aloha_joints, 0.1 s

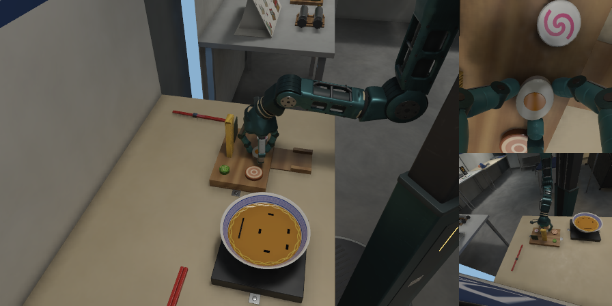R joints -57 -7 106 -14 -61 -157, 276 255 44, 0 0 -100, -80 -60 0, 41, tips 0 -28 153, 24 14 153, -27 16 153. Torso joints 829. Base. Camera -349 635 729, 66 -30 -69, -43 -90 -2
[-0.989, -0.131, 1.847, -0.251, -1.062, -2.746, 0.28, 0.000, -0.028, 0.153, 0.024, 0.014, 0.153, -0.027, 0.016, 0.153, 0.829, 0.000, 0.000, 0.000]

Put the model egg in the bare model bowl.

[-0.992, -0.132, 1.841, -0.255, -1.058, -2.743, 0.16, 0.000, -0.016, 0.148, 0.011, 0.007, 0.147, -0.012, 0.007, 0.147, 0.829, 0.000, 0.000, 0.000]
